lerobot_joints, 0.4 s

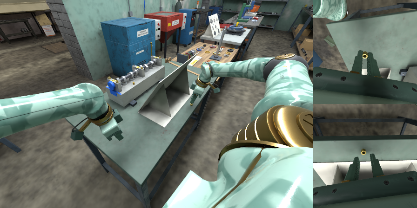R joints 110 87 -128 74 -91 65 121, 398 -633 47, 18 7 -98, -38 93 0, 27. L joints 109 -11 -112 74 131 -70 -4, 436 -155 133, -4 -20 -98, 98 -20 0, 12. Torso joints 302. Base. Head -45 42. Camera 139 -60 544, 52 -53 -67, -71 -71 0
{"right_j1.pos": 109.7, "right_j2.pos": 87.5, "right_j3.pos": -127.5, "right_j4.pos": 74.4, "right_j5.pos": -91.4, "right_j6.pos": 65.4, "right_j7.pos": 120.9, "right_grip.pos": 24, "left_j1.pos": 109.0, "left_j2.pos": -11.3, "left_j3.pos": -111.7, "left_j4.pos": 74.1, "left_j5.pos": 131.2, "left_j6.pos": -69.8, "left_j7.pos": -3.7, "left_grip.pos": 11, "t1.pos": 302.0, "forward.pos": 0.0, "left.pos": 0.0, "turn_left.pos": 0.0, "pan.pos": -45.1, "tilt.pos": 42.1}

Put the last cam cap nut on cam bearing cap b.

{"right_j1.pos": 107.5, "right_j2.pos": 86.1, "right_j3.pos": -128.3, "right_j4.pos": 72.8, "right_j5.pos": -88.1, "right_j6.pos": 62.5, "right_j7.pos": 120.3, "right_grip.pos": 24, "left_j1.pos": 109.0, "left_j2.pos": -11.4, "left_j3.pos": -111.7, "left_j4.pos": 74.0, "left_j5.pos": 131.2, "left_j6.pos": -69.8, "left_j7.pos": -3.8, "left_grip.pos": 0, "t1.pos": 302.0, "forward.pos": -0.1, "left.pos": -0.2, "turn_left.pos": 0.0, "pan.pos": -45.0, "tilt.pos": 42.1}
